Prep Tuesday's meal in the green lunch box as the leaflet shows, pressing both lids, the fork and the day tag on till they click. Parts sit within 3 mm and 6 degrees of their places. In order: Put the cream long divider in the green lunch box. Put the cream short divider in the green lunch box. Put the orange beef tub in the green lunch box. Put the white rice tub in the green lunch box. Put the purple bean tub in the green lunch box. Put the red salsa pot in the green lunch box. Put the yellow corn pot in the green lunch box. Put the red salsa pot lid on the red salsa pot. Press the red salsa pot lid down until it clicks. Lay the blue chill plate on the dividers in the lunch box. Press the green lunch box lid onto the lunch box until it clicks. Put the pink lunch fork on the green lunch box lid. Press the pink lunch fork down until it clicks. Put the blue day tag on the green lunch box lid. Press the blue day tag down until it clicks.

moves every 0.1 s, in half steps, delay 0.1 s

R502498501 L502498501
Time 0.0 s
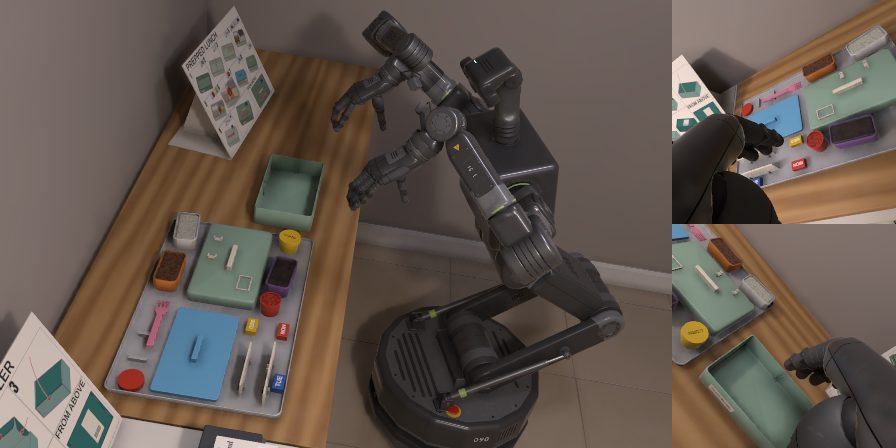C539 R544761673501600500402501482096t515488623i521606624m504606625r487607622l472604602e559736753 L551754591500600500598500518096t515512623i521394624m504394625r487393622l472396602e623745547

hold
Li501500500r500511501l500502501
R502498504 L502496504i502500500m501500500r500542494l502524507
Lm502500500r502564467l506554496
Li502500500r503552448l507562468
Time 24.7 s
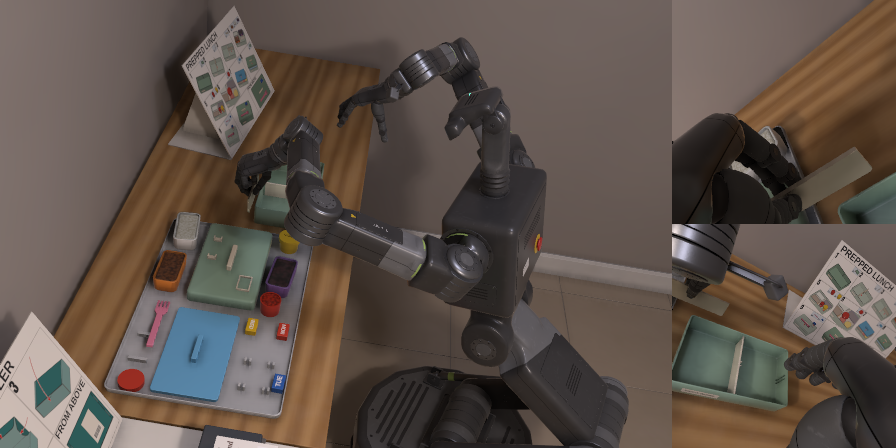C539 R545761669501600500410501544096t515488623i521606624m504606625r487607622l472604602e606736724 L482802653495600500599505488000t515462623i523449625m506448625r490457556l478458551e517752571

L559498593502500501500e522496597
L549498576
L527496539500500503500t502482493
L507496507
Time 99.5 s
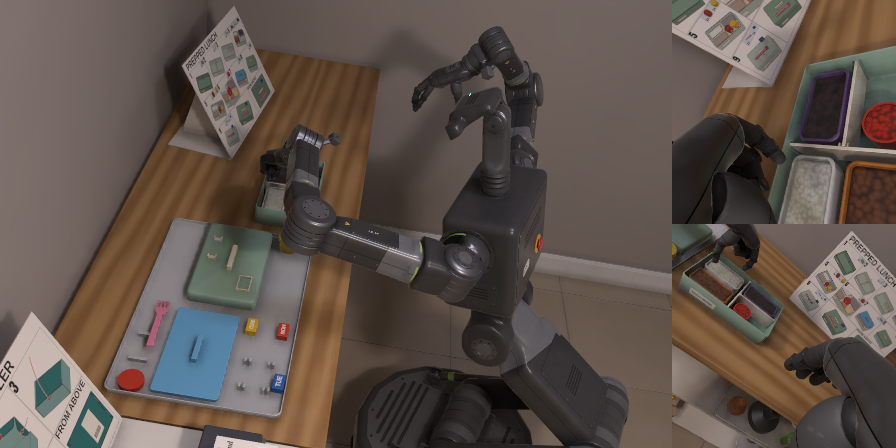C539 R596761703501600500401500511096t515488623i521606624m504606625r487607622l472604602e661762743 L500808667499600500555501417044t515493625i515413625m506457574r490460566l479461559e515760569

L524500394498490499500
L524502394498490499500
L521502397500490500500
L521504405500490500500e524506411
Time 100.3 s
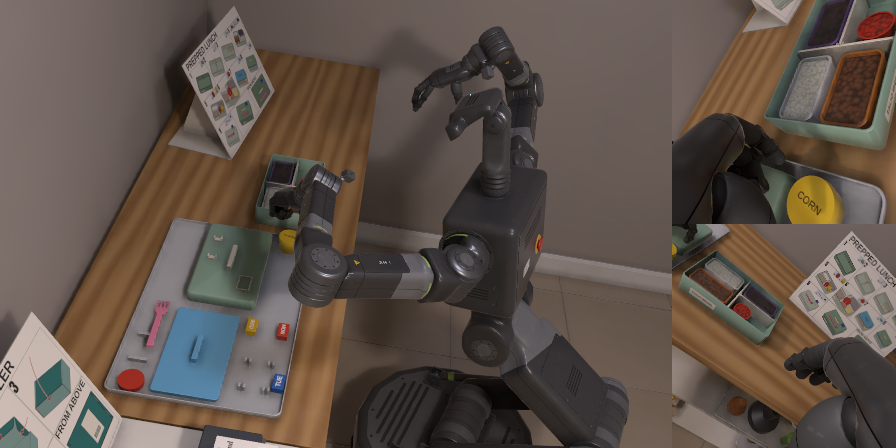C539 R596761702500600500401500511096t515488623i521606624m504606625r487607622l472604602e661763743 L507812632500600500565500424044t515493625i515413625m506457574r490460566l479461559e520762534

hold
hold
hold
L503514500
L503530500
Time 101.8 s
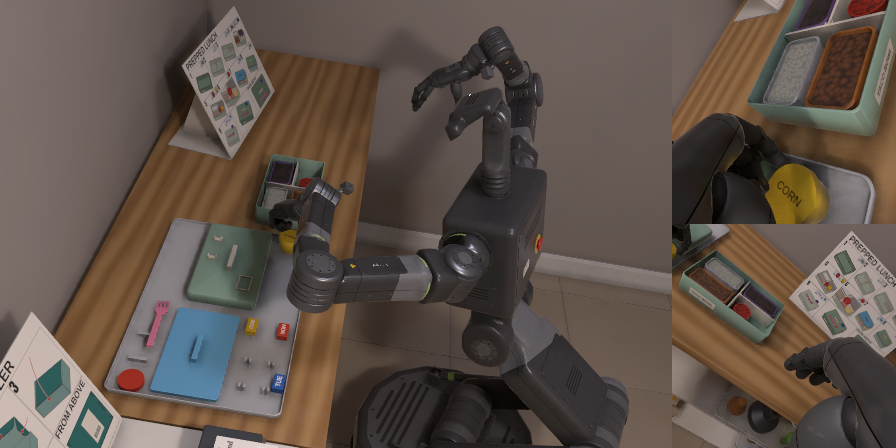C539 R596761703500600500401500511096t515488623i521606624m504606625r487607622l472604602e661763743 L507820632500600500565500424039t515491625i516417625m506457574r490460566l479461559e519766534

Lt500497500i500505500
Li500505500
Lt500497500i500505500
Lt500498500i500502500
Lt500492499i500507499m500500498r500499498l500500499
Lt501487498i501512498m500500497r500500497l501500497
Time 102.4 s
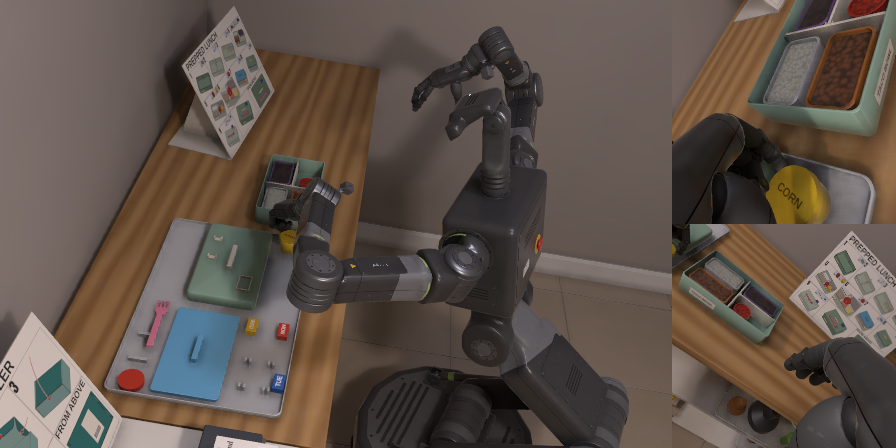C539 R596761703501600500401500511096t515488623i521606624m504606625r487607622l472604602e661763743 L507820632500600500565500424034t515488625i515422625m506457574r490460566l479461559e519766534

L501484498t501486498i501514498m500500497
L501462498t501484498i502516498m500500497r500500497l501499497
L500434503m500500497r500500497l501499497e506466502
L504412512t500485498m500500497e505456511
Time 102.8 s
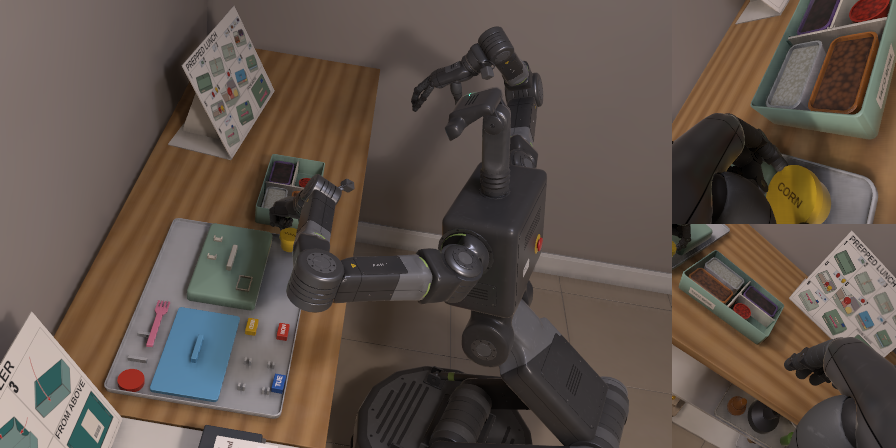C539 R596761703501600500401501511096t515488623i521606624m504606625r487607622l472604602e661763743 L507817633500600500565500424032t515486624i515423625m506457571r490460563l479461557e519764534

L508416537503502500500i501515497m500500497r500500497l500500498e497456535
L512446570506504499500e487468564
L513474595506504499500m500500497r500499497l500500498e482478588
L516486605506504499500e482486595
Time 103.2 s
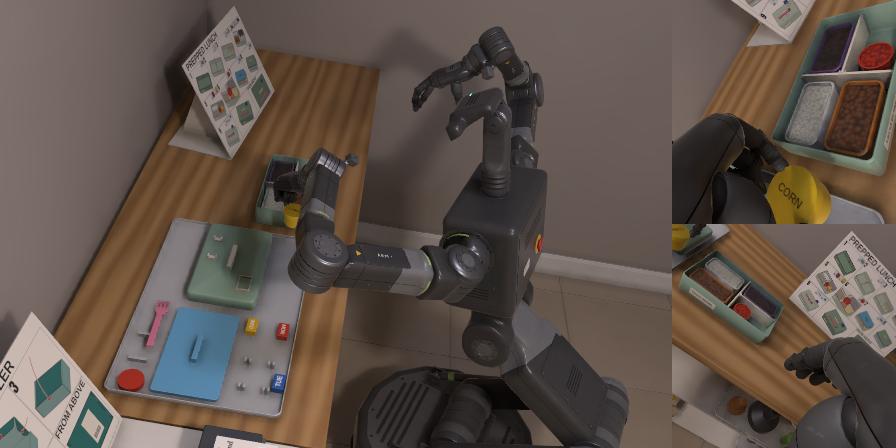C539 R596761702501600500401500511096t515488623i521606624m504606625r487607622l472604602e661763743 L509802640500600502564501423032t515487624i515424625m506457567r490460559l479460554e519756541

L516492605508504499500m500500497l500499498e488490597
L518496606508504499500m500499498r499499499
L516496602508502499500
L516496605510504500500
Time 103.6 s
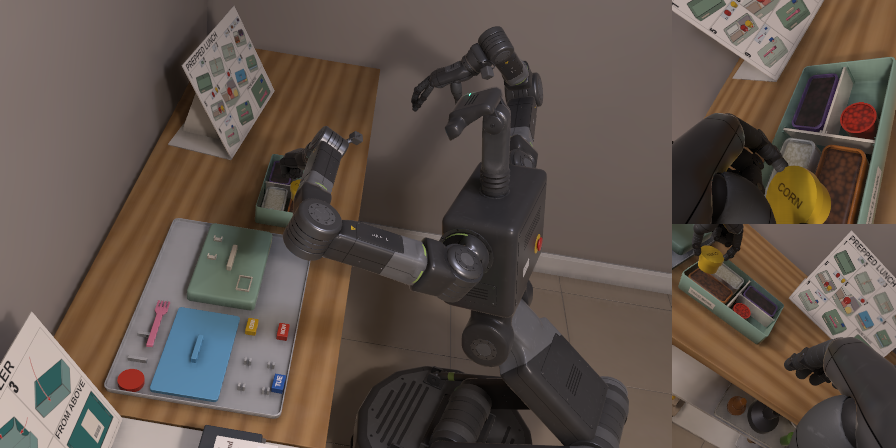C539 R596761703500600500401500511096t515488623i521606624m504606625r487607622l472604602e661763743 L512801663502600506562504422032t515487624i515424625m506456564r490459557l479459552e516754561

L515498604510504500500m500499499r500499499l500499499e506508595
L516500605508504499500e513504595
L515498604508504499500
L514498601508504499500
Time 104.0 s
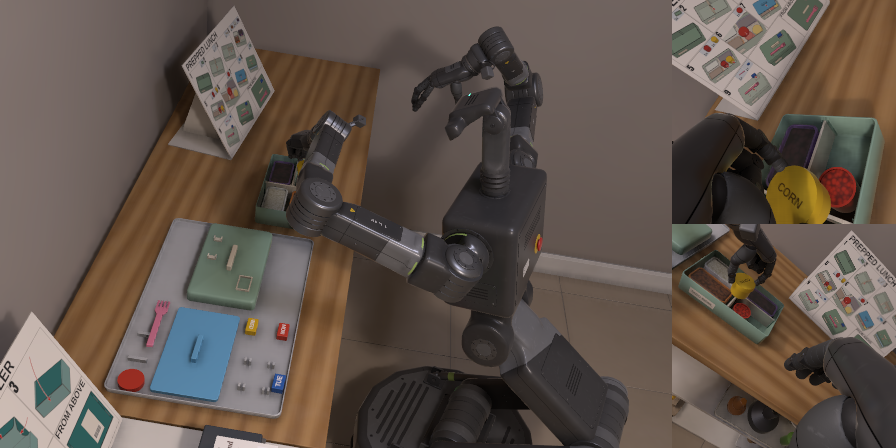C539 R596761703501600500401501511096t515488623i521606624m504606625r487607622l472604602e661763743 L515801685503599511560507420032t515487624i515424625m506455563r490458556l478458551e517755581

L512506580507502500500
L509520550
L504524522504500501500
L499512504
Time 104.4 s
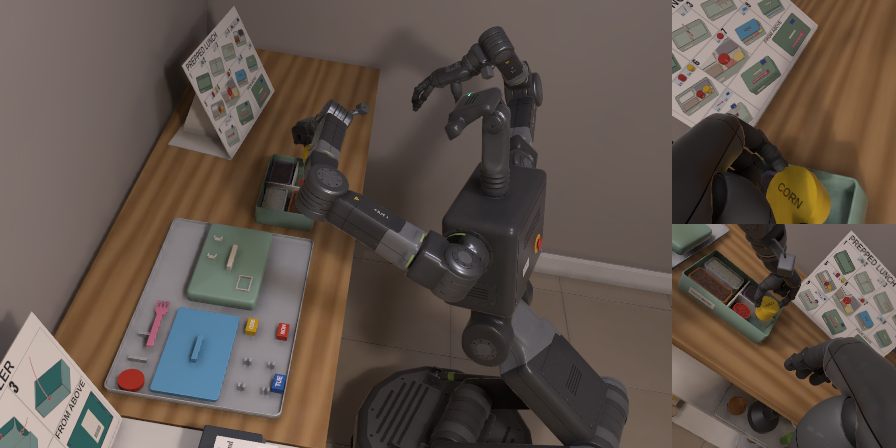C539 R596761703500600500401500511096t515488623i521606624m504606625r487607622l472604602e661763743 L518803703504599515558509419032t515487624i515424625m506455563r490458556l478458551e521759596

hold
hold
hold
L501518498502500501500
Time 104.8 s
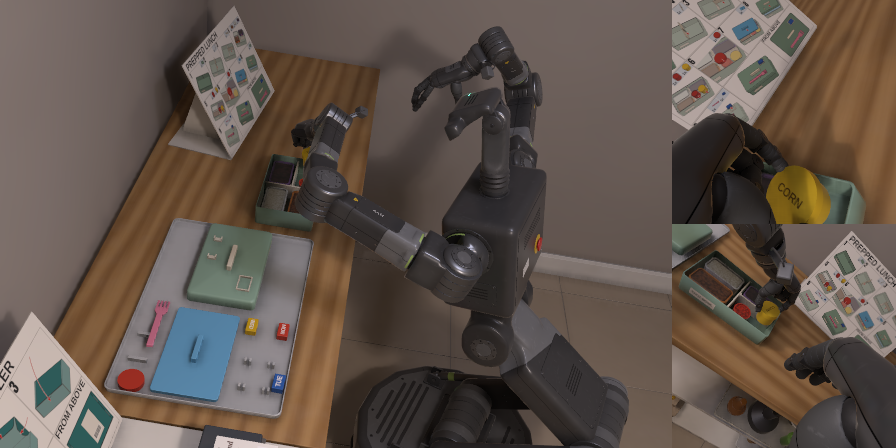C539 R596761703500600500401500511096t515488623i521606624m504606625r487607622l472604602e661763743 L518805704504599516558510419032t515487624i515424625m506455563r490458556l478458551e521760597

L501540498e498516503
L500554497502500501500e496522502
L500550497503500502500e496524502
L500544497e496524502
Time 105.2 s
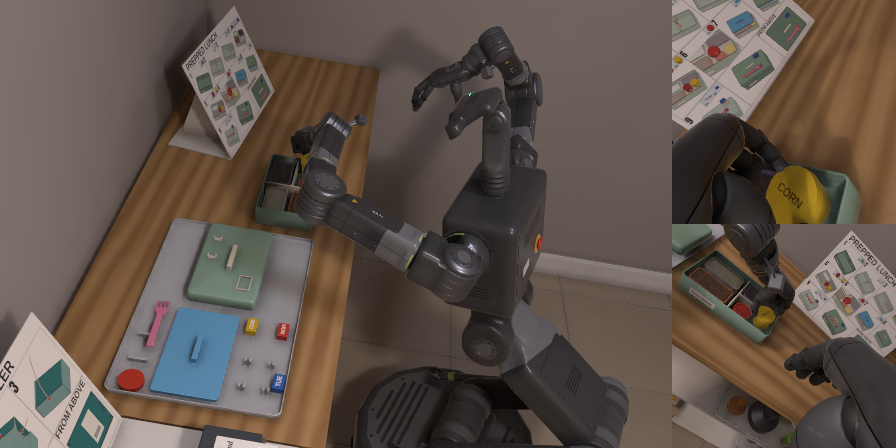C539 R596761703500600500401500511096t515488623i521606624m504606625r487607622l472604602e661762743 L518811704504599517558512419032t515487624i515424625m506455563r490458556l478458551e520763597

L501530498
L501516498
hold
L501498496
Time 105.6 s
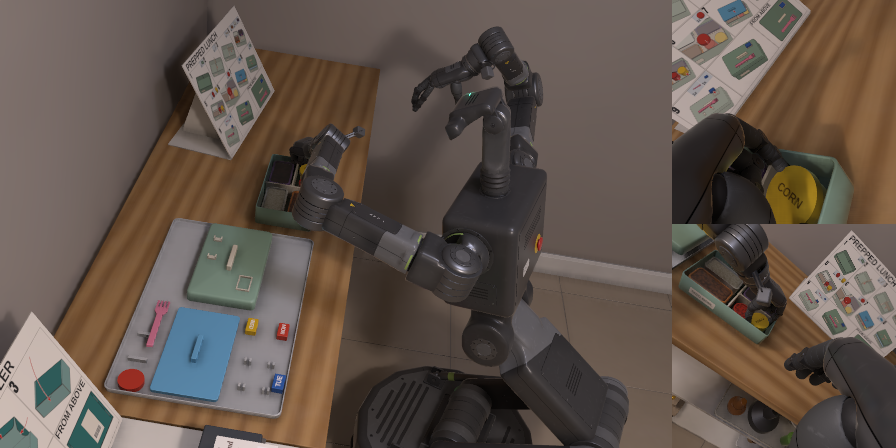C539 R596761703501600500401501511096t515488623i521606624m504606625r487607622l472604602e661762743 L517819704503598518558513420032t515487624i515424625m506455563r490458556l478458551e520766597

hold
hold
hold
Lt501488499i501512498r500499500
Lt500496500i500504500r500499500
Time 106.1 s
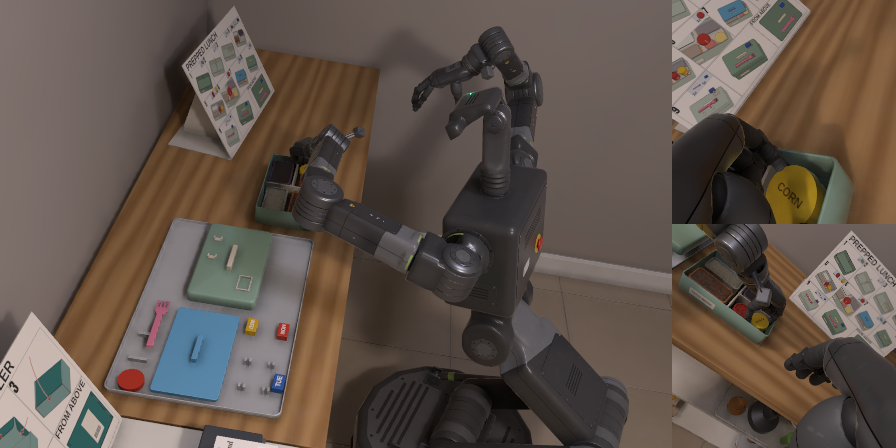C539 R596761703500600500401500511096t515488623i521606624m504606625r487607622l472604602e661762743 L517819704503598518558513420032t515486624i515424625m506455563r490458556l478458551e520767597

Lt500501500i500499500r500501500
Lt500501500i500499500r500501500
Lt500502500i500499500
hold
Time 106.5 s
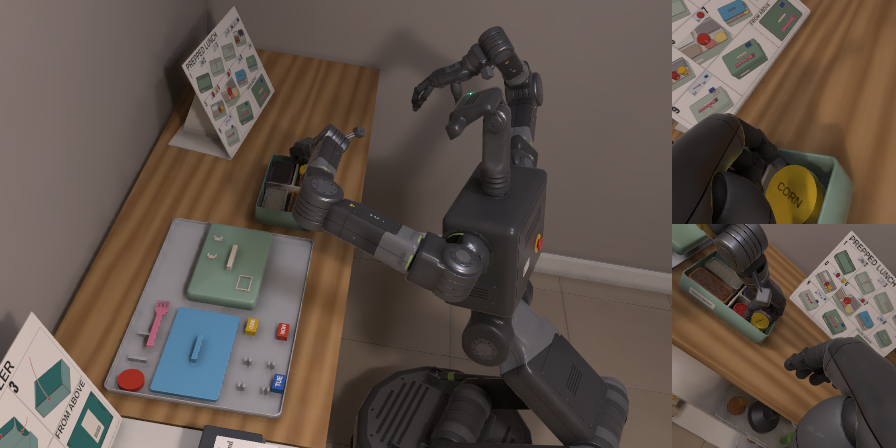C539 R596761703501600500401500511096t515488623i521606624m504606625r487607622l472604602e661762743 L517819704503598518558513420035t515488624i515422626m506455563r490458556l478458551e520767597

L501494498
L501478498t500499500
L501460498
L501452498i500499500m500500501r500500501l500500501
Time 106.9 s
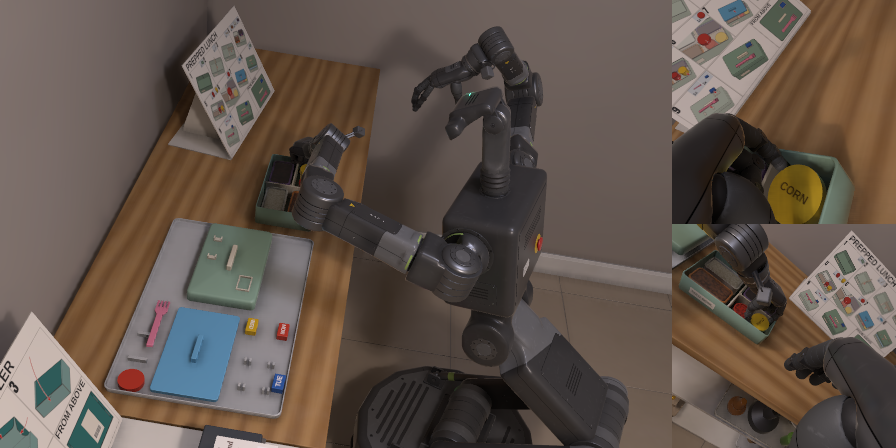C539 R596761703501600500401501511096t515488623i521606624m504606625r487607622l472604602e661762743 L517818704503598518558512420036t515489624i515421626m506455563r490458556l478458551e520766597

L502456497t500499500m500501505r500500503l501503503
L502472497t500499500m500502507r500501504l501502505
Lm500502508r500502507l500501503
Lt500499500m500500506r500501505l500500505
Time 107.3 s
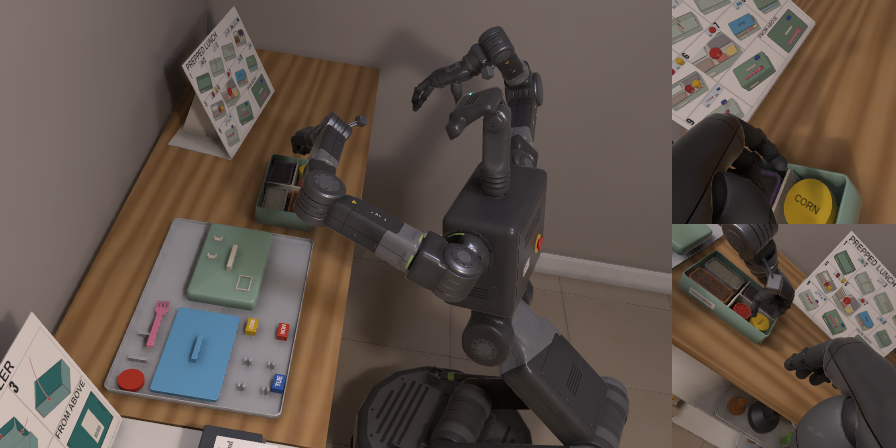C539 R596761703500600500401500511096t515488623i521606624m504606625r487607622l472604602e661762743 L518810704503598518558513420035t515488624i515420626m506456567r490458559l479461553e520762596

Lm500500504r500500504
Lr500500502l501501504
L496494488500498500500t500505500i500494500m500500502r500500502l500500502
L488486469500494500500t500506500i500493500
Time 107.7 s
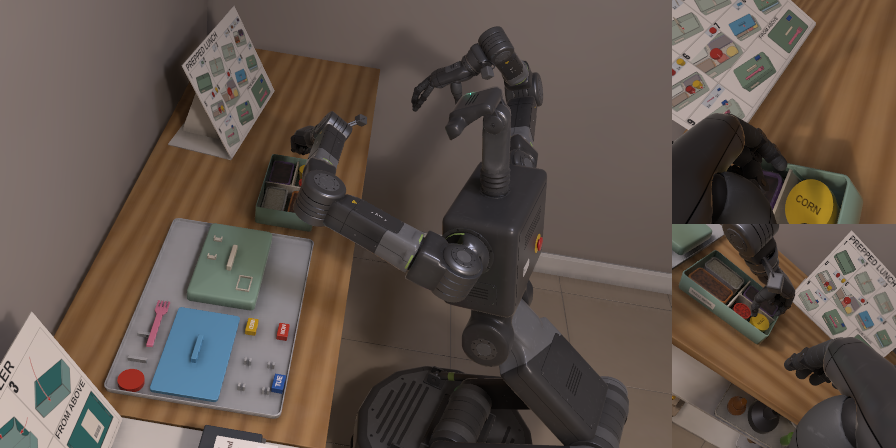C539 R596761703501600500401501511096t515488623i521606624m504606625r487607622l472604602e661762743 L517810704503598518558513420034t515487624i515420626m506457573r490460565l479461558e520762596

L474484443500488500500e488478455
L464490416498482499500
L457496398496478499500
L455498394496478499500
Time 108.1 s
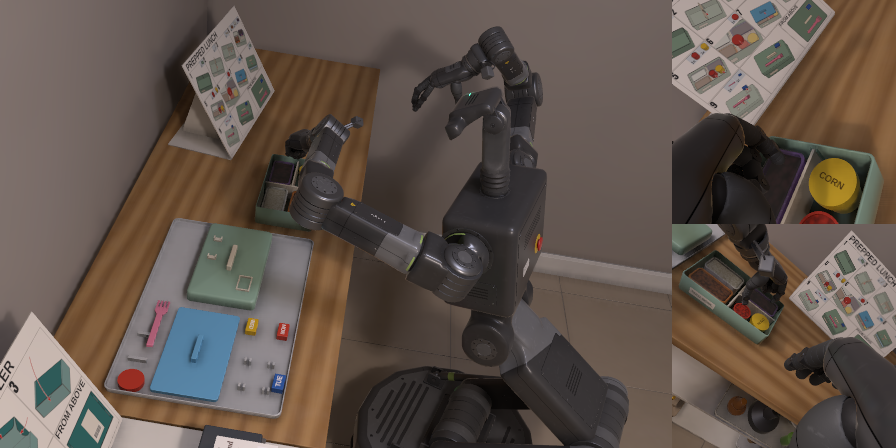C539 R596761703500600500401500511096t515488623i521606624m504606625r487607622l472604602e661762743 L513808694502598517564512424043t515493624i515414626m506457574r490460566l478461559e518759587

L453496393497478500500e488494413
L455498394496478499500e494492412
L453498393496478499500e499492416
L455500394497478498500e502498421
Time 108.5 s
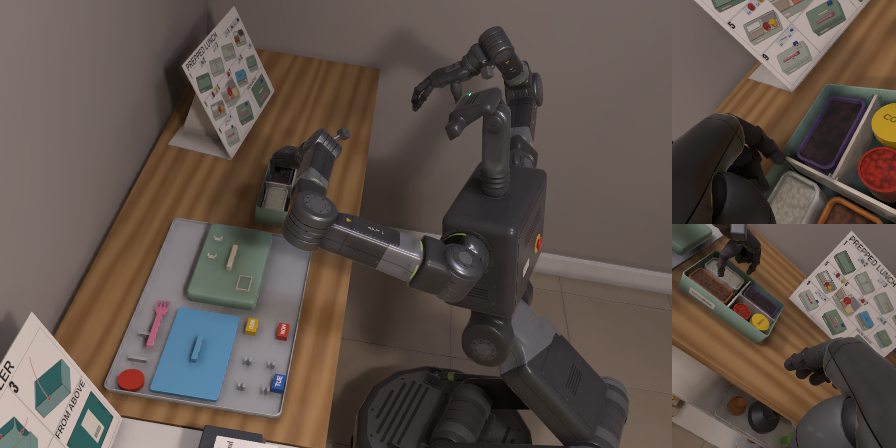C539 R596761703500600500401500511096t515488623i521606624m504606625r487607622l472604602e661763743 L503808672499599516576511436043t515493624i515413626m506457574r490460566l478461559e515758569

L454496396497478498500e506502416
L453498393496478499500e509504421
L455498394496478499500e514502422
L453498393496478499500
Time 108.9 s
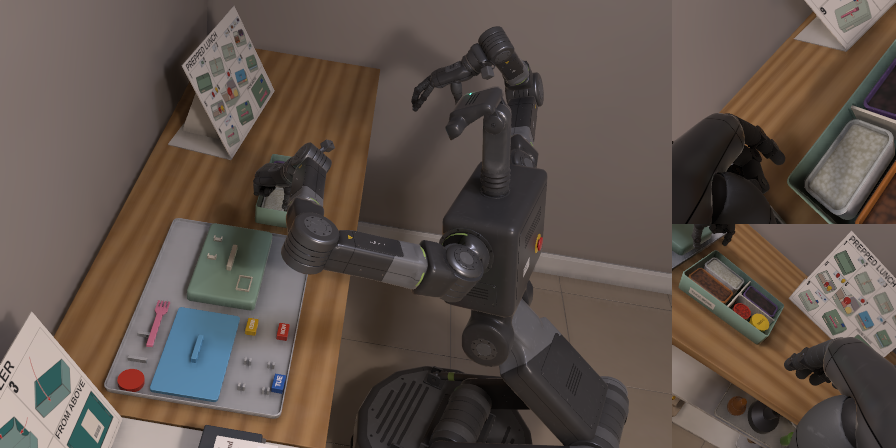C539 R596761703500600500401500511096t515488623i521606624m504606625r487607622l472604602e662763743 L493808650498599513585509448043t515493624i515413626m506457574r490460566l478461559e516758551

L455496394498478499500
L455498394497478498500
L453498393496478499500e525512434
L452498395496476499500e528506436
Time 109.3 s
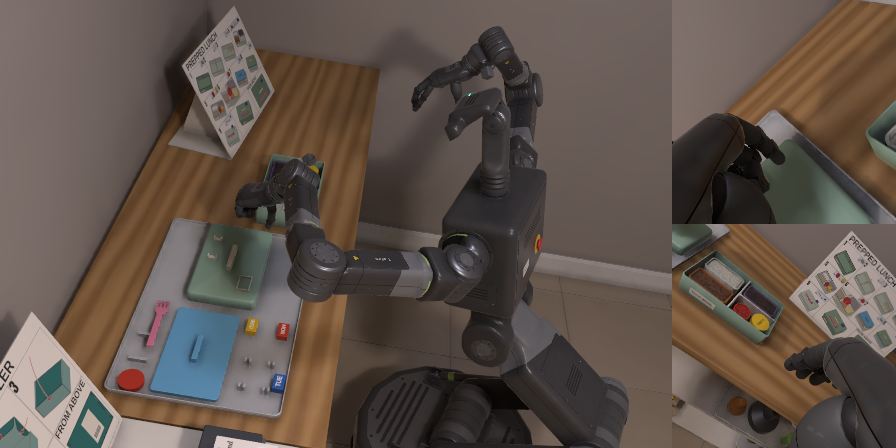C539 R596761703500600500401500511096t515488623i521606624m504606625r487607622l472604602e661763743 L483808628497599511592507462043t515493624i515413626m506456574r490460566l478461559e520761535

L454498396497476500500e528510444
L454498396498478499500e528514446
L454498396497478498500e529516449
L454498396497478498500e527514455
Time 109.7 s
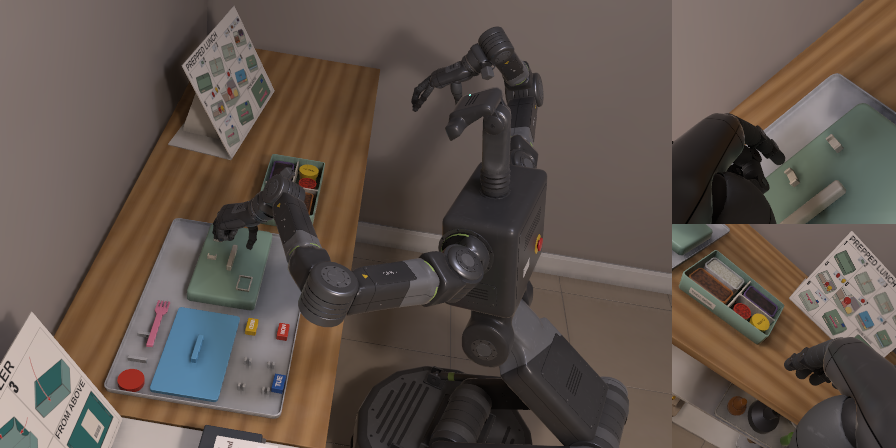C539 R596761703501600500401501511096t515488623i521606624m504606625r487607622l472604602e661763743 L473808606496600508597506478043t515493624i515413626m506457574r490460566l478461559e526763522

L455498394496478499500e527514458
L455498394497478500500e527514462
L454498396498478499500e525514469
L454500396497478498500e520512475
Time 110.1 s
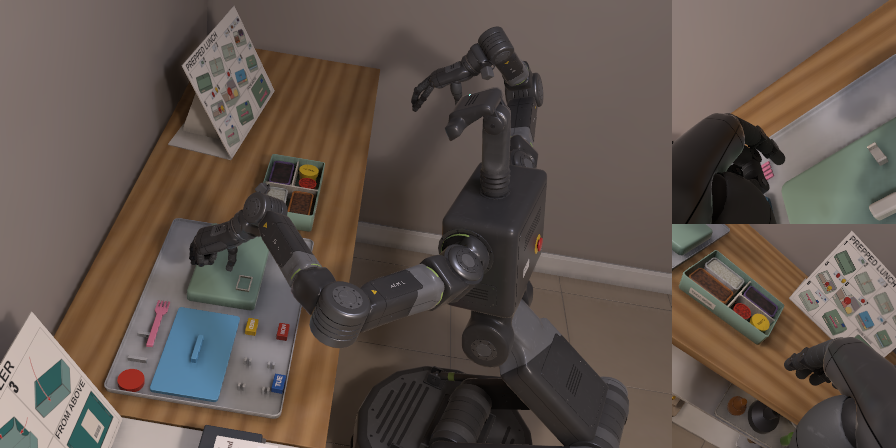C539 R596761702501600500401501511096t515488623i521606624m504606625r487607622l472604602e661763743 L463808584496600506600504494043t515493624i515413626m506456574r490460566l478461559e532766513

L455500394497476498500e517510480
L455500397497476498500e514508483
L455498394498476499500e512508486
L454498396497478500500e509506491
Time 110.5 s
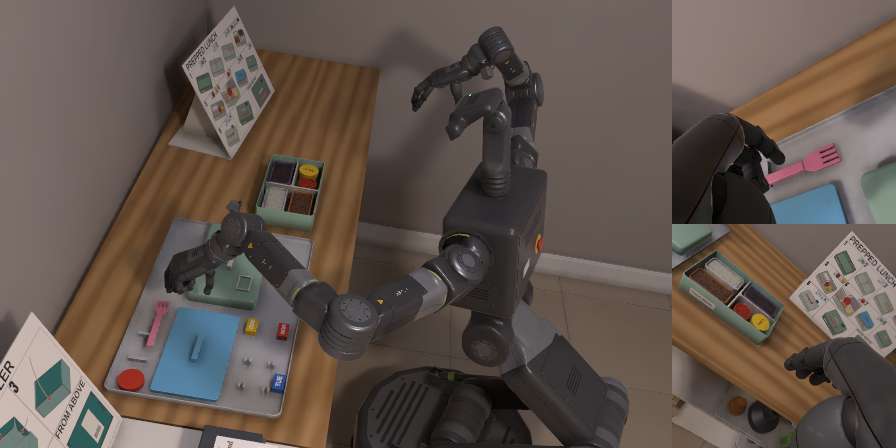C539 R596761702501600500401501511096t515488623i521606624m504606625r487607622l472604602e661763743 L453808563498600504599502510043t515493624i515413626m506456574r490460566l478461559e536768508

L455498394497478500500e502502494
L454500396497478498500
L454498396497478498500
L454498396497478498500
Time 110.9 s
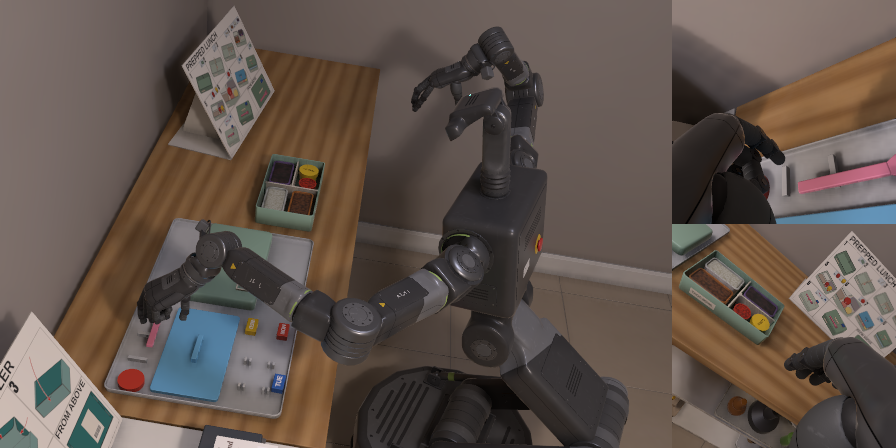C539 R596761702501600500401501511096t515488623i521606624m504606625r487607622l472604602e661763743 L443809541499600502597501526043t515493624i515413626m506456574r490460566l478461559e537769507

L457508401497478500500
L461522413497480500500
L472538436497486500500
L486546468
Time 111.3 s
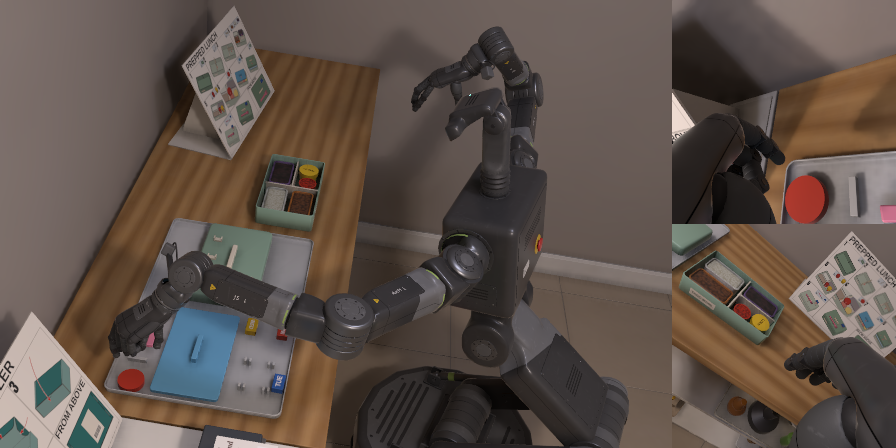C539 R596761702500600500401500511096t515488623i521606624m504606625r487607622l472604602e661763743 L434811520500600501592500540043t515493624i515413626m506456575r490460566l478461559e533770511

L497538490499496502500e500508500
L501516498e500498500
L502500501
hold
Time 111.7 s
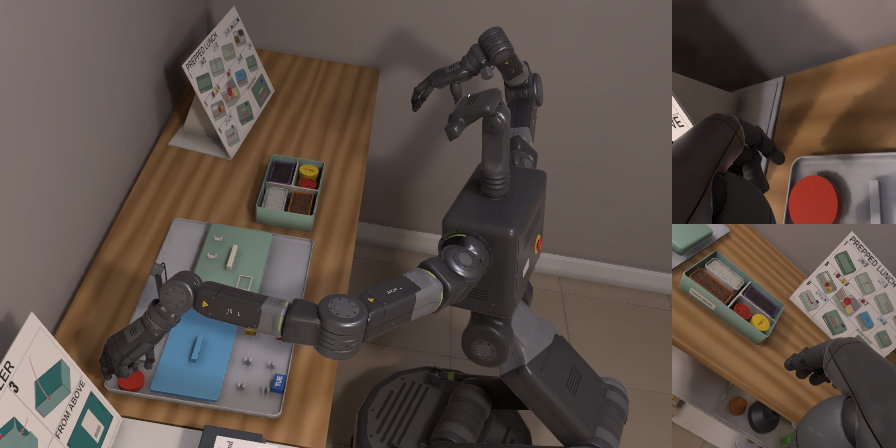C539 R595761702501600500401501511096t515488623i521606624m504606625r487607622l472604602e661763743 L432819516500600500590500544043t515493624i515413626m506456575r490460566l478461559e532771512

hold
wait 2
L503496502
hold
L503494502
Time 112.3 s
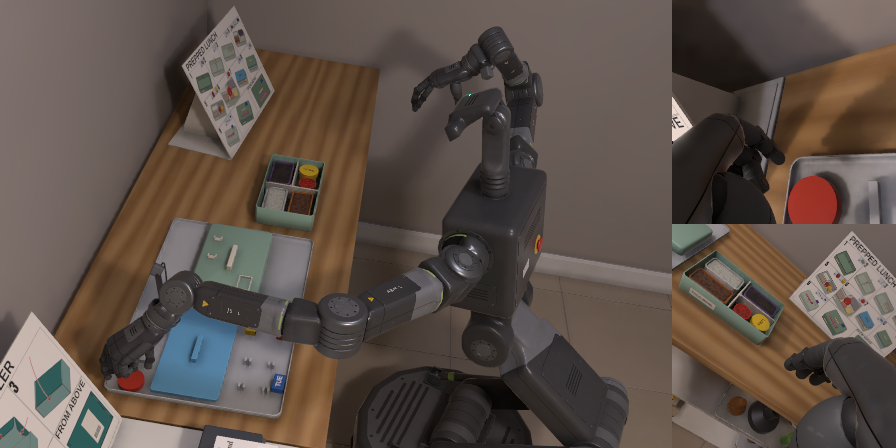C539 R595761702501600500401501511096t515488623i521606624m504606625r487607622l472604602e661763743 L432819516500600500590500544043t515493624i515413626m506456575r490460566l478461559e532771512

hold
hold
hold
L505516503500496500500t500497500i500501500
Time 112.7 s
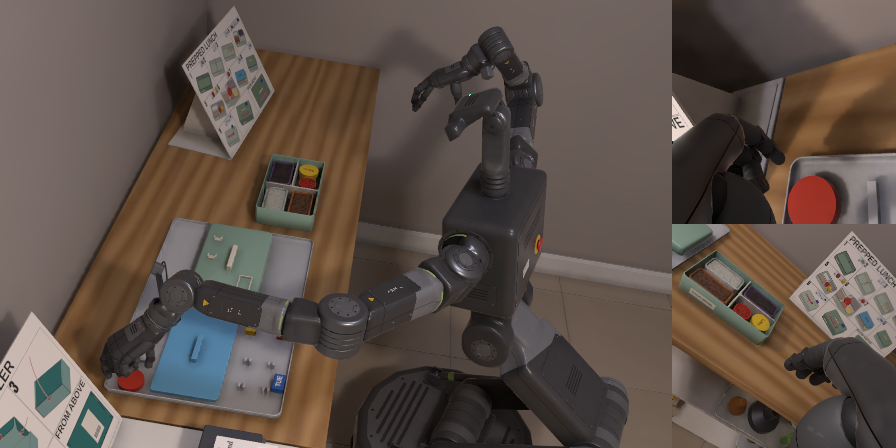C539 R596761702501600500401501511096t515488623i521606624m504606625r487607622l472604602e661763743 L432819516500600500590500544043t515493624i515413626m506456575r490460566l478461559e532771512

L507534507501494498500t500493500i501506500m500500499r500500499l501500499
L507540505t500498500i500501500m500500499r500500501l501500500
L503532502500498500500t500494500i500506500r500500499l501500499
L503516500t500503500i500498500m500500501r500500501l500500501
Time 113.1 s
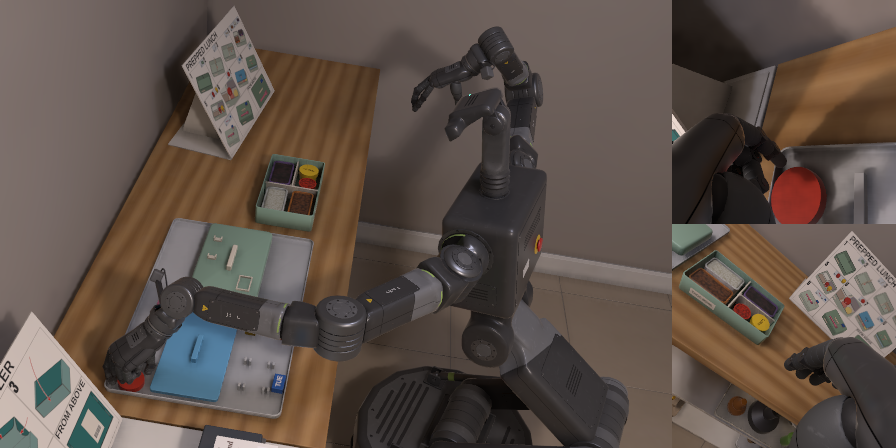C539 R595761702501600500401501511096t515488623i521606624m504606625r487607622l472604602e661763743 L433826517501600500589499546037t515489625i515416626m506456574r490460566l479461559e532773512

L504504501m500500501
hold
Li500497500
hold
Lt500496500i500504500
hold
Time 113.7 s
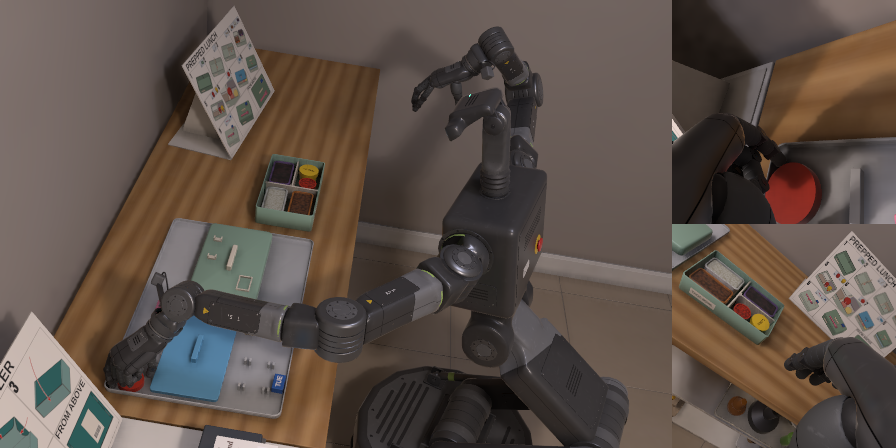C539 R596761702501600500401501511096t515488623i521606624m504606625r487607622l472604602e661763743 L433827517500600500589500547039t515490625i515416626m506456575r490460566l479461560e532773512

Lt500495500
Lt500496500i500505500
Lt500496500
Li500505500
Lt500499500i500502500
Lt500494499i501508499m500500498r500500498l500500498
Lt500489498i501513498m500500497r500500497
Lt500487498i501514498m500500497l501500497
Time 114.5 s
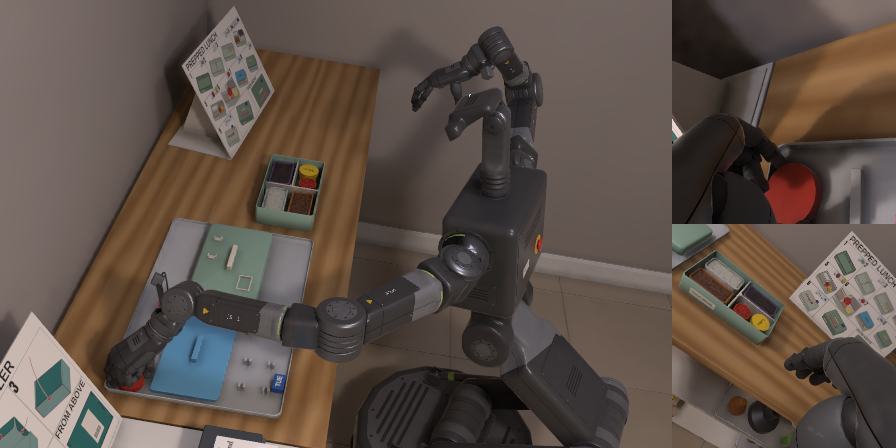C539 R596761702501600500401501511096t515488623i521606624m504606625r487607622l472604602e661763743 L433827517500600500589500547031t515484624i515420625m506456574r490460565l479461559e532773512

L502484501t501486498i501515498m500500497r500500497l501499497
L502460501t501486498m500500497r500500497
L504430505m500500497r500500497l500500498
L510408514500502500500m500500497r500500497l500500498
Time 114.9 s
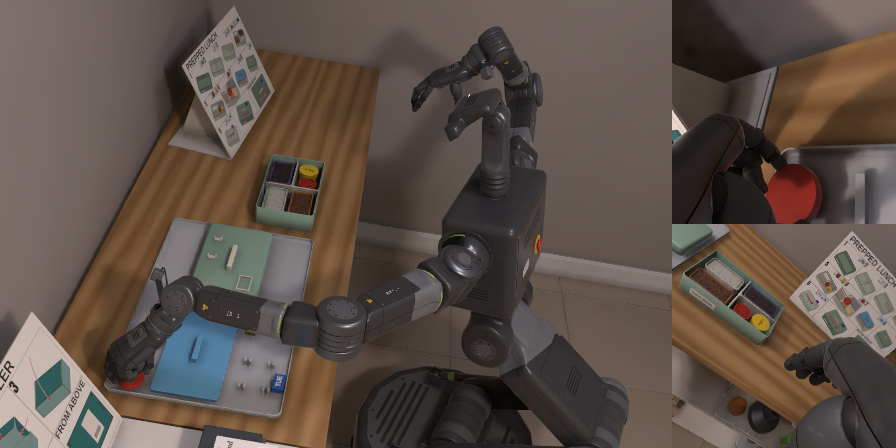C539 R595761702501600500401501511096t515488623i521606624m504606625r487607622l472604602e661763743 L433822517500600500589500547030t515484624i515421625m506456570r490460562l479460556e532773512

L519412538502508501500
L535444571503516500500m500500497r500500497l500499498e515482486
L547476592503520500500e517490480
L551488600504522501500m500500497r500499498l500499498
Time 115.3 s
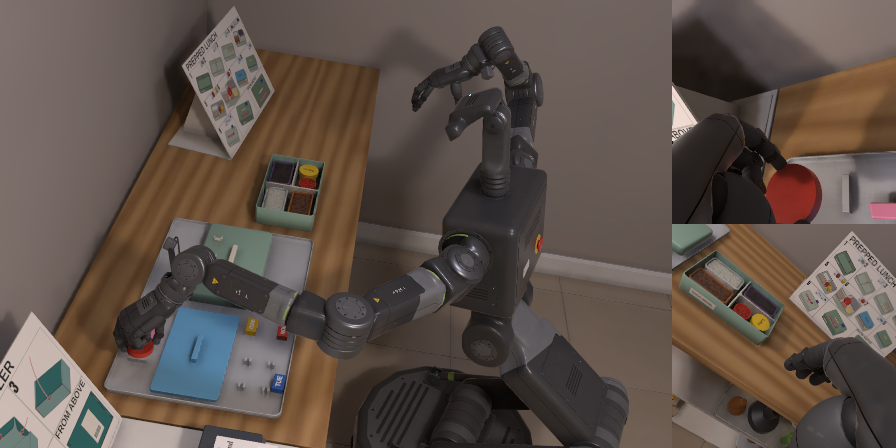C539 R596761702501600500401501511096t515488623i521606624m504606625r487607622l472604602e661763743 L438808527500600501592499540030t515484624i515421625m506456566r491460559l479460553e534769510

L553496601504522501500
L552494603506524499500
L550496602504522498500m500499498r499499499l500499499
L550496602506522499500
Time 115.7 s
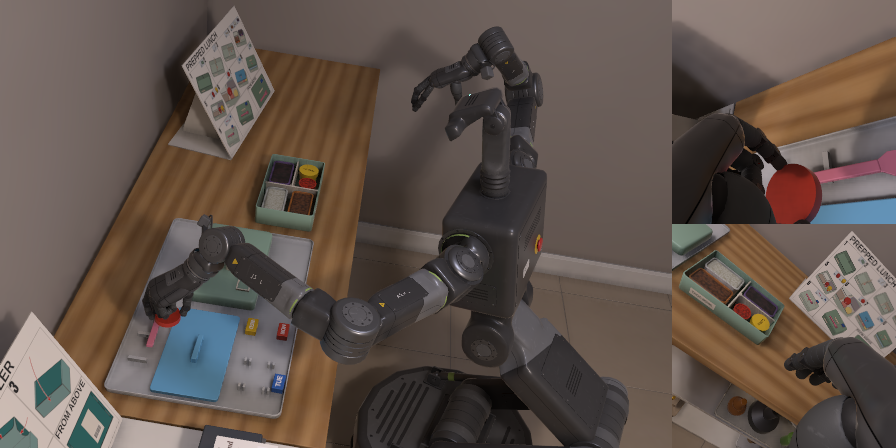C539 R596761702501600500401501511096t515488623i521606624m504606625r487607622l472604602e661763743 L448807548500600504597499525030t515484624i515421625m506456564r491459557l478459552e537769507

L550496602506522499500e493492507
L553498601506522499500r500499499e490488510
L553496601504524501500e487488515
L551496600504524501500e482490519
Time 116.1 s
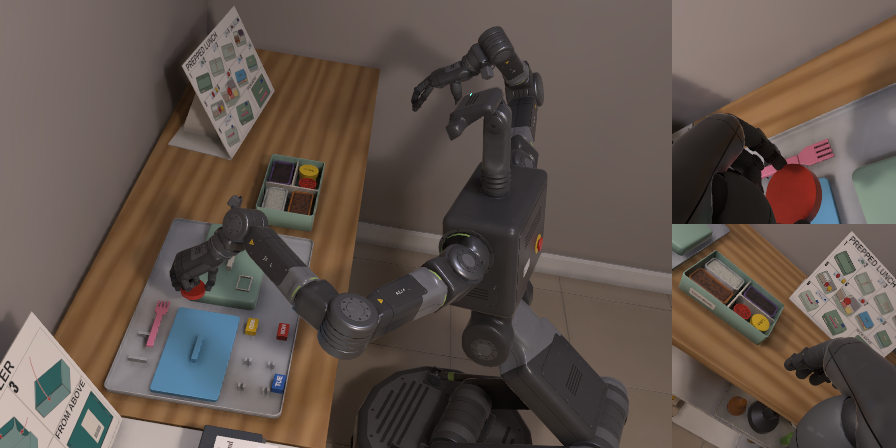C539 R596761702501600500401501511096t515488623i521606624m504606625r487607622l472604602e662762743 L458807569501600507600498509031t515484624i515421625m506455562r490458556l478458551e535768509

L550494602506522499500e480488525
L550496602506522499500e476486530
L551496600506522499500e474486533
L551496597504522498500e475484539
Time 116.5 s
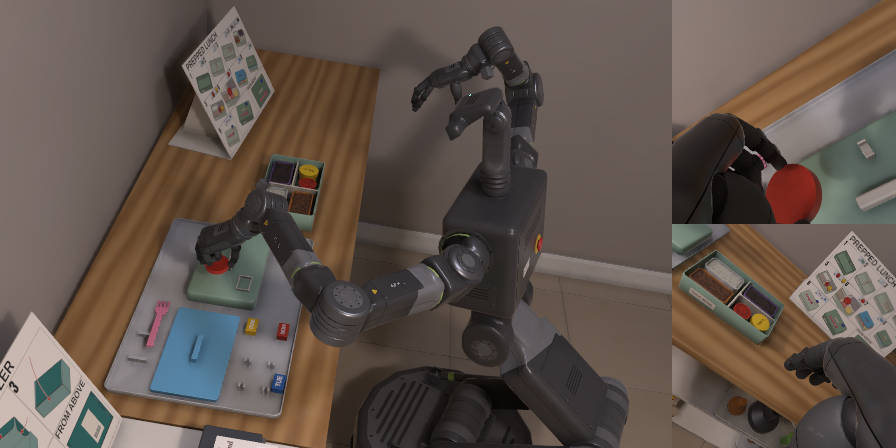C539 R596761702501600500401501511096t515488623i521606624m504606625r487607622l472604602e661763743 L469807591502600510600498493031t515484624i515421625m506455562r490458556l478458551e531765514

L550496599504522498500e473482545
L551496600504522501500e473484549
L551498600504522501500e472486554
L550498599506522499500e472486556
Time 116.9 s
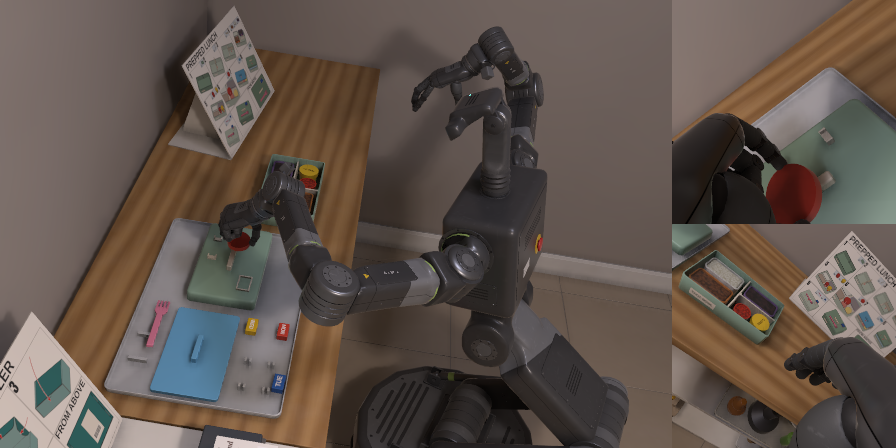C539 R596761702501600500401501511096t515488623i521606624m504606625r487607622l472604602e661763743 L479807612504599511597499477031t515484624i515421625m506455562r490458556l478458551e526762523

L550496599506524499500e474486560
L550496599504524498500e474488568
L550496599504522498500e475490573
L548498598504520498500e478492573
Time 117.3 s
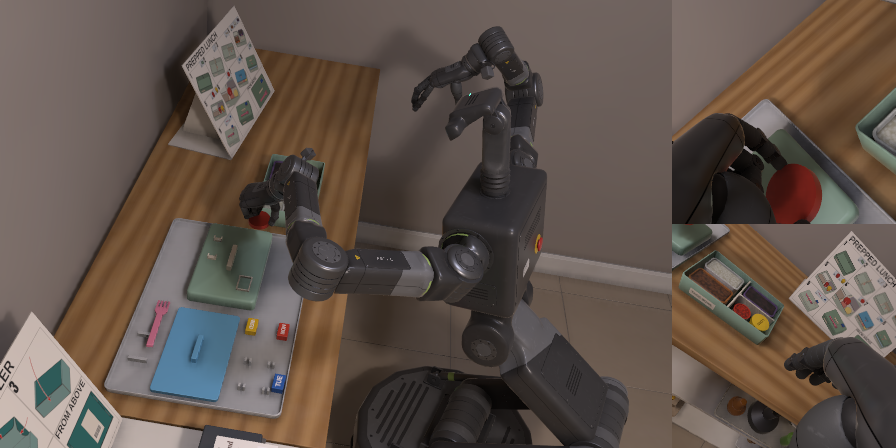C539 R596761703500600500401500511096t515488623i521606624m504606625r487607622l472604602e661763743 L489806633508599513592498461031t515484624i515421625m506455562r490458556l478458551e520759536

L550498599506522499500e482492578
L548496598506522499500e486494576
L550496599506522499500e488498580
L551500597504522498500e491500585
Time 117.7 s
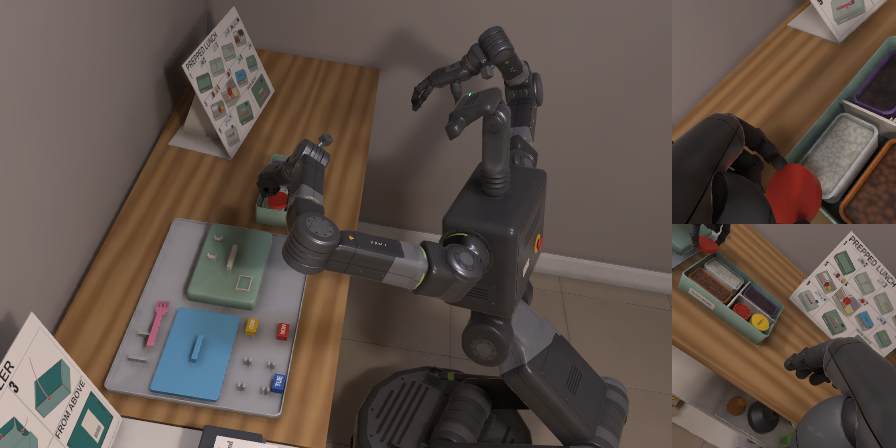C539 R596761703500600500401500511096t515488623i521606624m504606625r487607622l472604602e661762743 L499806654511598514585498447031t515484624i515421625m506455562r490458556l478458551e516757552

L550500599504522498500e495502583
L548496598506522499500e501502589
L549498596506522499500e503510586
L546496594506522499500e509508585
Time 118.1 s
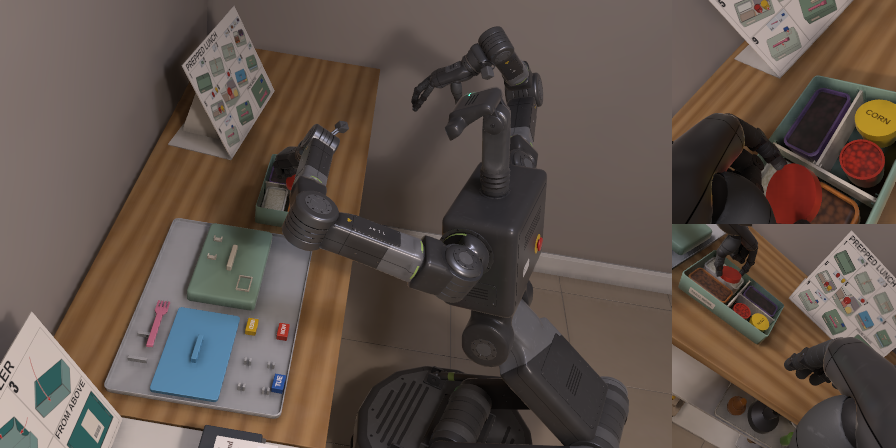C539 R596761703501600500401501511096t515488623i521606624m504606625r487607622l472604602e661763743 L510807675514598515575499434031t515484624i515421625m506455562r490458556l478458551e515757570

L539504579504518498500
L527518551503512500500
L514520525503506500500
L505510506
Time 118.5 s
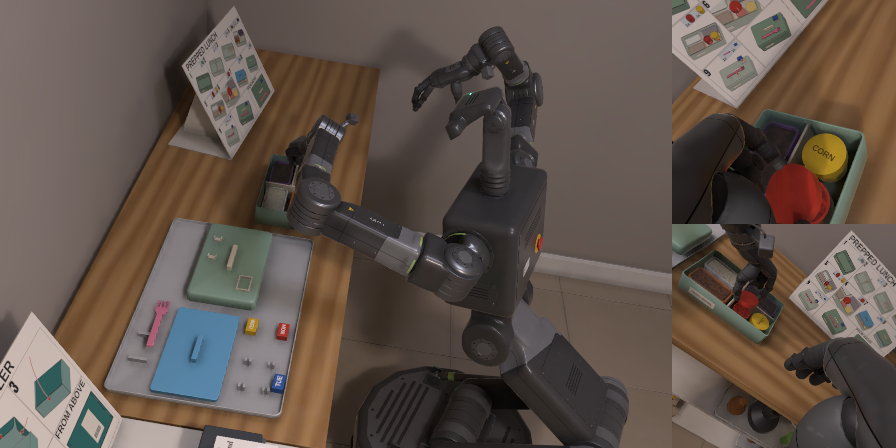C539 R596761703501600500401500511096t515488623i521606624m504606625r487607622l472604602e661762743 L517809690517597514567499426031t515484624i515421625m506455562r490458556l478458551e517760584

hold
hold
hold
hold
